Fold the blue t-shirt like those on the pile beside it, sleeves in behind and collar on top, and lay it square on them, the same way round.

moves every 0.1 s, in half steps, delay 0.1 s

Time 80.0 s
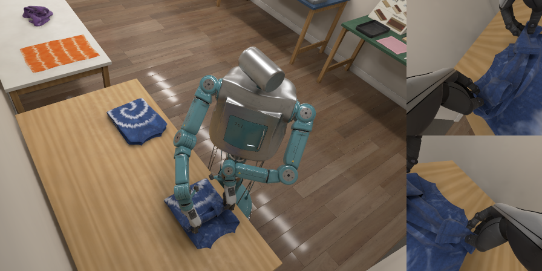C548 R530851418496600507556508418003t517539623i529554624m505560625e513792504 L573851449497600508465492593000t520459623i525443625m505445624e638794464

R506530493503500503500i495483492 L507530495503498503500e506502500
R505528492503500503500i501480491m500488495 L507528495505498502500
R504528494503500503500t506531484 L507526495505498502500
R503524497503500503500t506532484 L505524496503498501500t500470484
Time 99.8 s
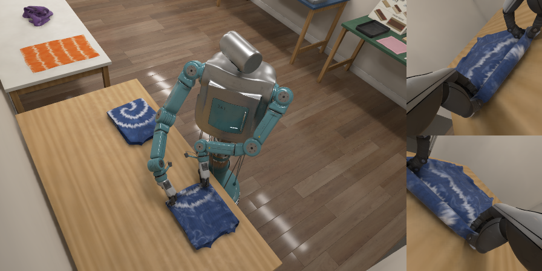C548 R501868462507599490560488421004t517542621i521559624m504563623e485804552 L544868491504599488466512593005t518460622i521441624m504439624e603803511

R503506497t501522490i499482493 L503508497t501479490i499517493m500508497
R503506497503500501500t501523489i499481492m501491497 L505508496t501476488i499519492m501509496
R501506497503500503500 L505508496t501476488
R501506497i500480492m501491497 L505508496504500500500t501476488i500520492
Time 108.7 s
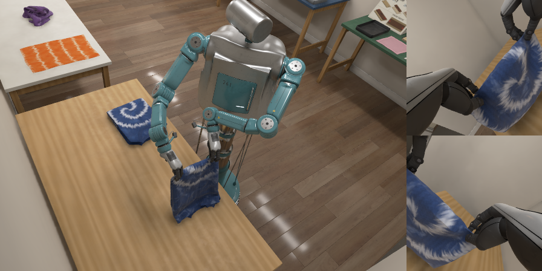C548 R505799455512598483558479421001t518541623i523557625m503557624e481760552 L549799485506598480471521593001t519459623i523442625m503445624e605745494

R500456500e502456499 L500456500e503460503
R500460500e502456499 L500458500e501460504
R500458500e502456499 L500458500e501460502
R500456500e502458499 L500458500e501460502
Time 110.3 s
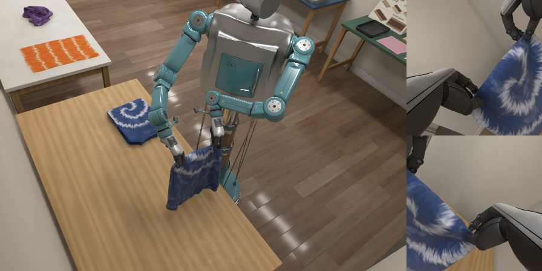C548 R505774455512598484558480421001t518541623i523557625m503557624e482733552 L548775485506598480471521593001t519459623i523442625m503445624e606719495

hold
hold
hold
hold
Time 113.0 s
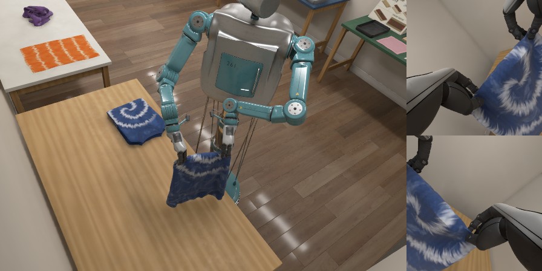C548 R509774460506598482533481407001t517541623i524557625m503557624e485740560 L559774473500598481500519598001t520459623i523442625m503445624e626711485

R517500517502524499500 L525498465502524499500
R520500518502526499500 L525500465502526499500
R520500518503526501500 L522498464502526499500
R524498519503526501500 L523500465503526501500e548468492
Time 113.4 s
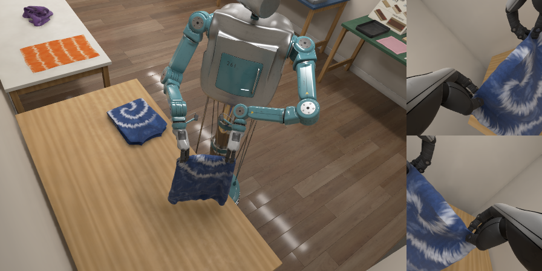C548 R512774463503598482516482403001t517541623i524557625m503557624e491744565 L564774466497598483517517597000t520459623i523442625m503445624e637706483

R527498520503526501500 L522498464501526502500
R528500522503526501500e533514513 L521498464502526499500
R530500523502526499500e521508511 L519498465502528499500
R532500522502526499500e517506506 L517500466502528499500
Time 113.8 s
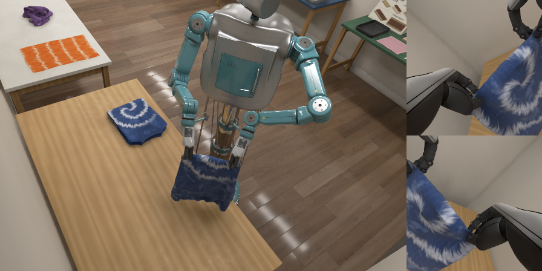C548 R517774468499599484497484401001t517541623i524557625m503557624e499748567 L569774458494599485536516592000t520459623i523442625m503445624e647700482

R534502521503528501500e518506502 L517500466502526499500
R536500522503528501500e519504499 L514498469502526499500
R538498522502526499500e520504497 L512500470502528499500
R538500522502526499500e519502493 L513500472502526499500
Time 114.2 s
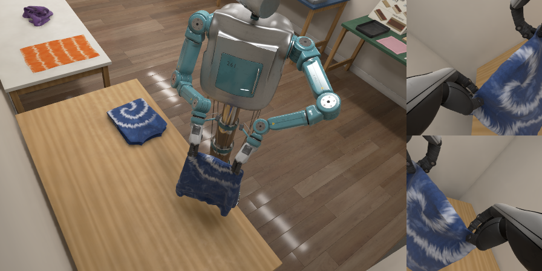C548 R524774472496599486477485404001t517541623i524557625m503557624e503749568 L572774451492599487554515583000t520459623i523442625m503445624e653695482

R538500522502526499500e519500488 L512500474502526499500
R538498520502524499500e520498486 L509500477502526499500
R539500519502524499500e524498484 L507498478502524499500
R539500519502524499500e534500487 L505498479502524499500
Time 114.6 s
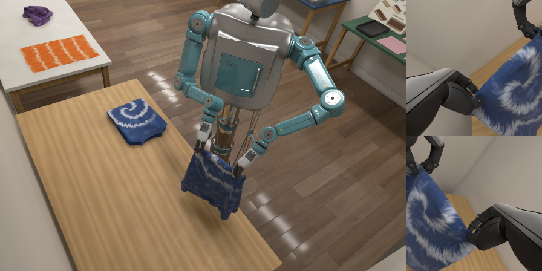C548 R532774477494599487460486410001t517541623i524557625m503557624e507749566 L574774446491599490569513571000t521459623i523442625m503445624e655690482

R539500517502522499500 L505500481502522499500
R538500515502520499500 L504500483502522499500
R537500514502520499500e535498486 L503498486500520500500
R535500514502520499500e522492479 L502498489499520498500
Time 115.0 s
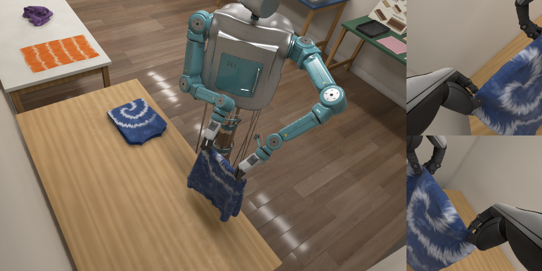C548 R541774481493599489445487417001t516541623i524557625m503557624e515750564 L575775442490599493580512559000t521459623i523442625m503446624e652685480

R532498511502518499500e516490475 L501500491501518497500
R530500510502516499500e519492478 L500500489501516497500
R527500509502514499500e521492483 L501500491500514500500
R524500508502514499500e520492486 L502498493500512500500
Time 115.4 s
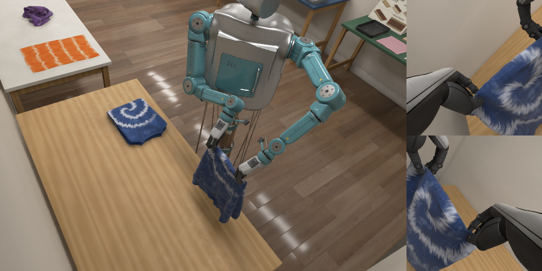C548 R548774483492599491434488425001t516541623i524557625m503557624e520748559 L575774440490599495587511547000t521459623i523442625m503446624e647680479

R524498508500512500500e516492485 L502500495502512499500
R517500506500510500500e510494488 L500500496501510497500
R514500503500506500500e508494488 L499498496499508498500
R510500503502504499500e502494489
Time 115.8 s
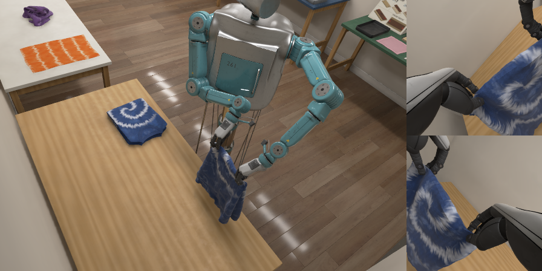C548 R552774485492599492428489432001t516541623i524557625m503557624e524746556 L576774438490599496591511540000t521459623i523442625m503446624e643678478

Re498494490 L500500500500502500500
R503498501500502500500 L500500500500502500500
hold
L500500500
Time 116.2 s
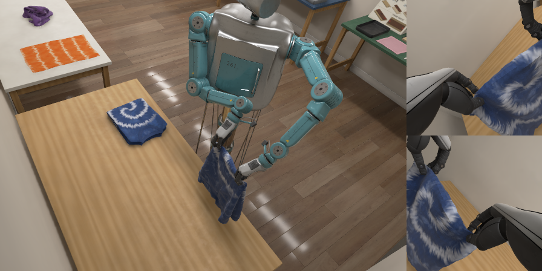C548 R554774485492599493427489433001t516541623i524557625m503557624e524745554 L576774438490599496592511537000t521459623i523442625m503446624e642677478

hold
hold
hold
R500500500
hold
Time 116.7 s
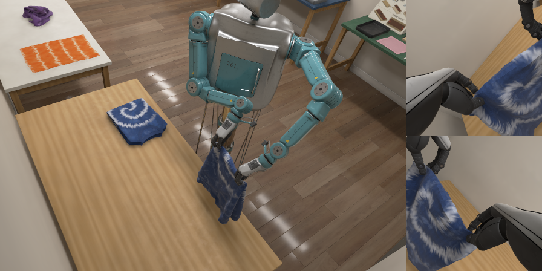C548 R554774485492599493426489433001t516541623i524557625m503557624e524745554 L576774438490599496592510537000t521459623i523442625m503446624e642678478

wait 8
Re491496493
Re480492482
Re476488477
hold
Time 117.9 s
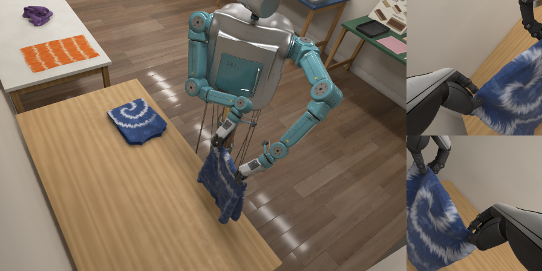C548 R554774485492599493426489433001t516541623i524557625m503557624e522744553 L576774438490599496592510537000t521459623i523442625m503446624e642678478

hold
hold
hold
B500500498
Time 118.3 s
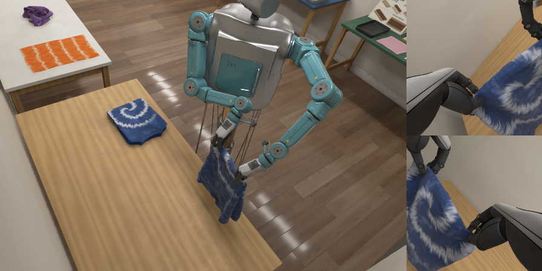C548 R554774485492599493426489433001t516541623i524557625m503557624e520743551 L576774438490599496592510537000t521459623i523442625m503446624e642678478

B500500492
B500501485
B500502477
B500502470
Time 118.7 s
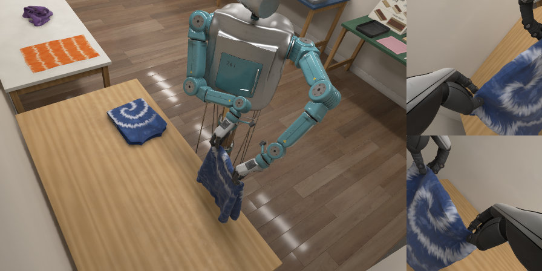C548 R551774486491599493424489436001t516541623i524557625m503557624e520744552 L571774438490599496593510534000t521459623i523442625m503446624e640678476

B500502462
B500503456
B499503450
B499503444
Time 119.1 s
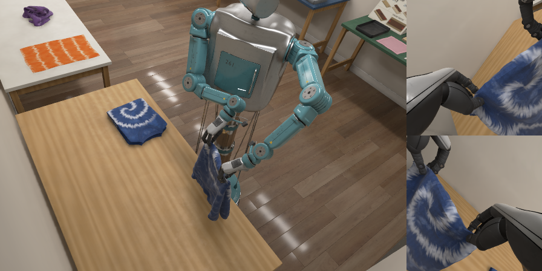C548 R541774490491599494417489446001t516541623i524557625m503557624e519744559 L555774440490599498597510522000t521459623i523442625m503446624e629678470

B500504438
Ri496478490 B500505434
B500505430
B500504426
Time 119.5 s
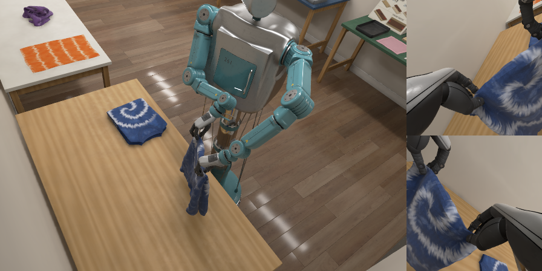C548 R527774498490599496408489463001t515541623i521557625m503557624e518744570 L531774446490599500599510503000t521459623i523442625m503446624e609677462

Ri499477489m501489495 B500504423
B499505422
B499505420
B500505419
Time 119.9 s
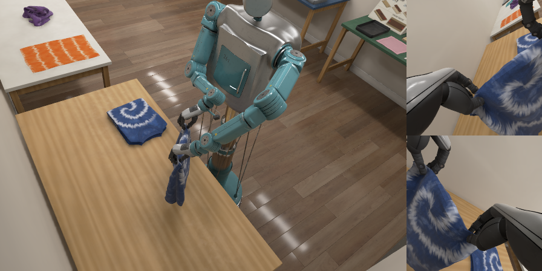C548 R511774512489599499402489486001t514541623i520556625m503557625e520744583 L503774461490599502597510479000t522459623i523442625m503446624e583677457

B500505419
B500505420
B500505421
B500505423
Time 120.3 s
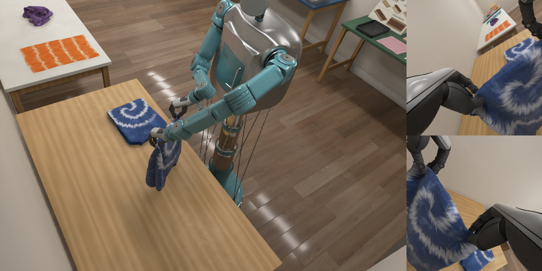C548 R499774530489599501401489511001t514541623i520556625m503557625e526744597 L478774483491599505589510455000t522459623i523442625m503446624e555677459

B499505426
B499505430
Lt498471485 B500504434
B500504439
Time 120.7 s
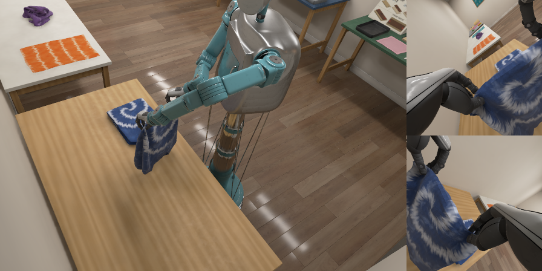C548 R493774548490599504406489533001t514541623i520556625m503557625e534744608 L462774507492599507576510436000t522459623i523442625m503446624e531677466

B500504444
B500503450
B500502456
B500502463
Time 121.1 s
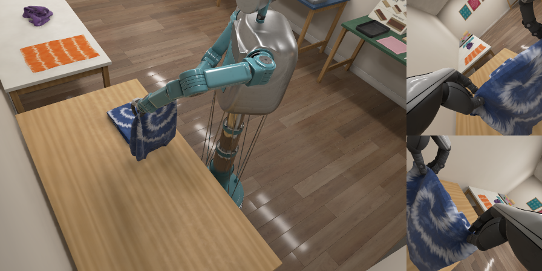C548 R491774563491599506413489548001t514541623i520556625m503557625e542744615 L453774527493599508565510424000t522458623i523442625m503446624e514677476

B500502469
B500502477
B500501484
B500500492
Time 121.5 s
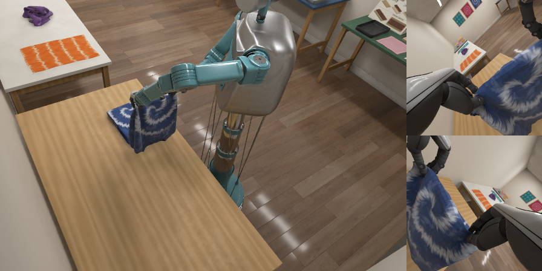C548 R491774570491599506418489556001t514541623i520556625m503557625e547744618 L450774538494599508558510419000t522458623i523442625m503446624e505677482

hold
hold
hold
hold
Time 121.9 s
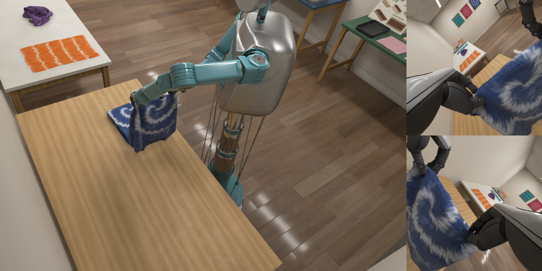C548 R491774571491599507418489556001t514541623i520556625m503557625e547744618 L450774539494599508557510419000t522458623i523442625m503446624e504677484

hold
hold
hold
hold
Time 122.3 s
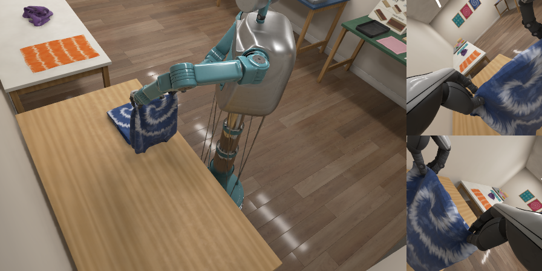C548 R491774571491599507418489556001t514541623i520556625m503557625e547744618 L450774539494599508557510419000t522458623i523442625m503446624e504678483

hold
hold
hold
hold
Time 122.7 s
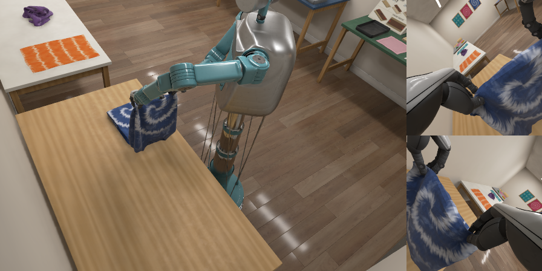C548 R491774571491599507418489556001t514541623i520556625m503557625e547744618 L450774539494599509557510419000t522458623i523442625m503446624e504678483

hold
hold
hold
hold
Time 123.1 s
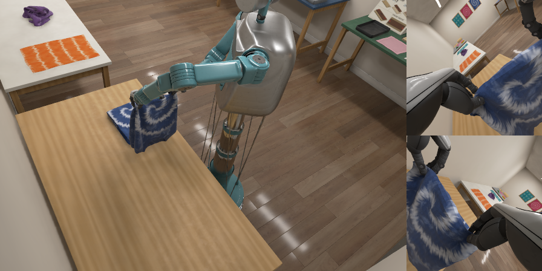C548 R491774571491599507418489556001t514541623i520556625m503557625e547744618 L450774539494599509557510419000t522458623i523442625m503446624e504678483

hold
hold
hold
hold
hold
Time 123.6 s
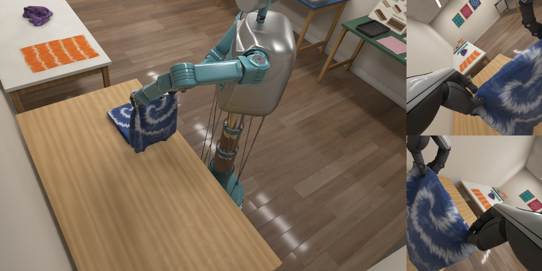C548 R491774571491599507418489556001t514541623i520556625m503557625e547744618 L450774539494599509557510419000t522458623i523442625m503446624e504678484

hold
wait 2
R500506500e484498508 L500506500e500506500
R500520500e463500521 L500520500e500520500
R498536501e450504526 L500538500e500538500
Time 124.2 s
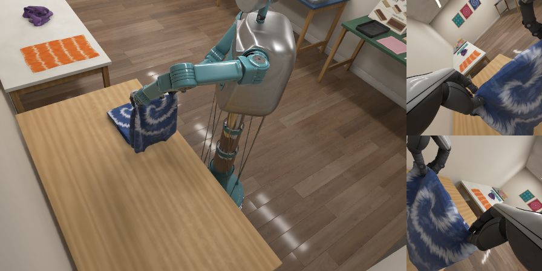C548 R491775571491599506418489556001t514541623i520556625m503557625e546743619 L450775539494599509557510419000t522458623i523442625m503446624e504678483

R498548501e458514520 L500550500e500548500
R501550502e478528510 L500550500e499550498
R502546499e493538505 L500544500e499546498
R502538499e498542501 L500536500e499538498
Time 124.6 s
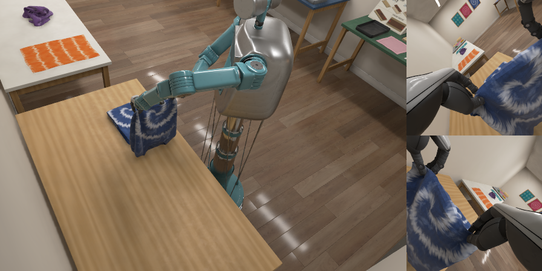C548 R491784571491599507418489557001t514541623i520556625m503557625e538746623 L450784539494599508557510419000t522458623i523442625m503446624e503687483

R500524500e496536500 L500524500e499526498
hold
hold
hold
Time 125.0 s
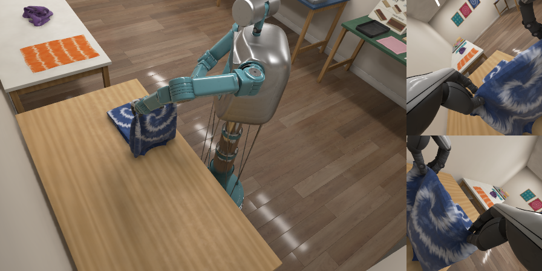C548 R491790571491599507418489557001t514541623i520556625m503557625e538753623 L450790539494599508557510419000t522458623i523442625m503446624e503693483

L502502499
hold
hold
B502497500
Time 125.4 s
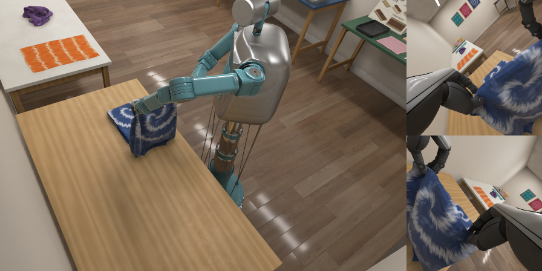C548 R491790571491599507418489557001t514541623i520556625m503557625e538753623 L450790539494599509557510419000t522458623i523442625m503446624e504693483

B509488500
B519475499
B527464499
B531458499
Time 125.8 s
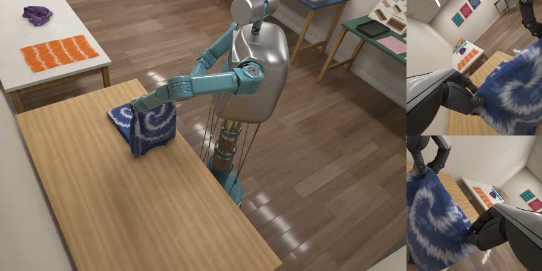C548 R488789575491599507418488556001t514541623i520556625m503557625e534753628 L447790543494599509557511419000t522458623i523442625m503446624e500693489

B531458499
B528462499
B522470500
B514482500
